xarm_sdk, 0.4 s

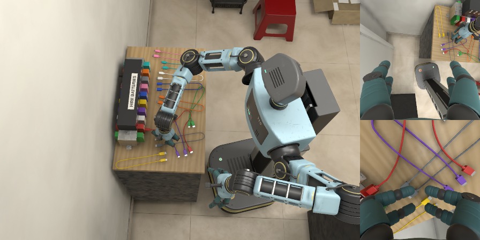R 475 -114 854, 2 1 -100, -68 73 0, 15, tips 19 -16 109, 19 15 109, -19 16 110, -19 -16 110. L 344 228 1153, 29 -21 -93, -21 -97 15, 112, tips 19 66 131, 19 -66 131, -19 -66 131, -19 66 131. Base. Camera 522 477 2435, -8 -39 -92, -97 22 -1
right.set_servo_cartesian([475.3, -114.4, 854.0, -179.8, 1.4, -137.2])
right.set_gripper_position(116)
right.move_thumb(18.6, -16.0, 109.4)
right.move_index(18.6, 15.5, 109.3)
right.move_middle(-18.6, 15.9, 109.7)
right.move_ring(-18.6, -16.1, 109.6)
left.set_servo_cartesian([344.4, 228.1, 1153.4, 170.7, -19.0, -9.3])
left.set_gripper_position(850)
left.move_thumb(18.6, 66.1, 131.0)
left.move_index(18.6, -66.1, 131.0)
left.move_middle(-18.6, -66.1, 131.0)
left.move_ring(-18.6, 66.1, 131.0)
base.move(0.0, 0.0, 0.0)

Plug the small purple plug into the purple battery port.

right.set_servo_cartesian([448.9, -65.3, 854.1, -180.1, 0.3, -95.4])
right.set_gripper_position(117)
right.move_thumb(18.6, -16.2, 109.3)
right.move_index(18.6, 15.5, 109.1)
right.move_middle(-18.6, 16.0, 109.6)
right.move_ring(-18.6, -15.6, 109.9)
left.set_servo_cartesian([344.2, 228.0, 1153.5, 170.7, -19.0, -9.3])
base.move(0.1, 0.0, 0.0)
